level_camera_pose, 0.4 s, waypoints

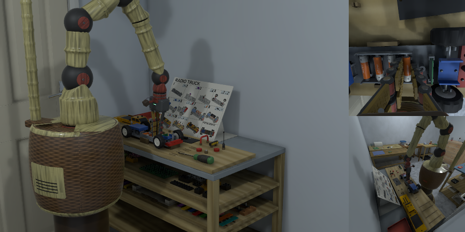R -87 632 2160, -6 100 6, 68 9 -73, 13. Camera 697, 0 25 97, 100 1 0
R478658790494600506568509427013

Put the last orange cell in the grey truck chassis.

R478659790494600506568509427000
